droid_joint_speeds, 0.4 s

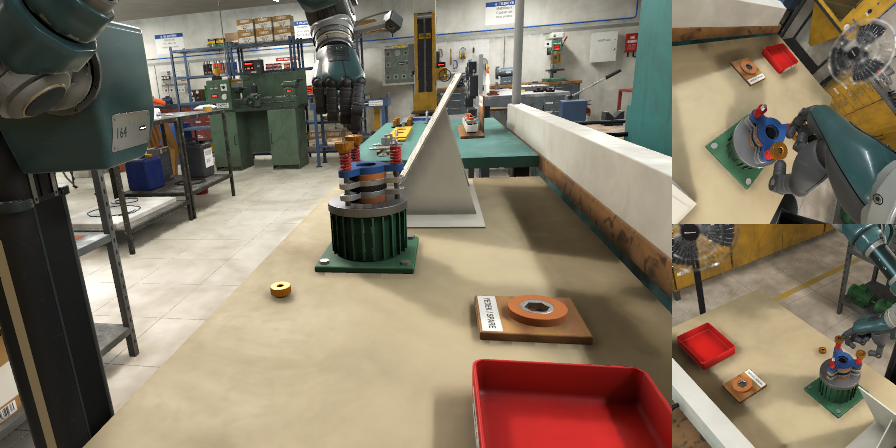R joints 125 8 -118 98 111 -101 159, 469 -13 185, 0 0 -100, 13 -99 0, 21, tips 17 22 107, 17 72 108, 6 44 74, -10 40 66, -21 39 60. Torso joints 609. Base. Camera 484 -772 264, -6 96 -28, 100 5 -7

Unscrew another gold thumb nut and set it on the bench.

[-0.02, 0.00, -0.01, 0.01, -0.01, 0.01, 0.01, 0.78, 0.000, 0.000, 0.000, 0.000, 0.000, 0.000, 0.000, 0.000, 0.000, 0.000, 0.000, 0.000, 0.000, 0.000, 0.000, 0.000, 0.000, 0.000, 0.000]
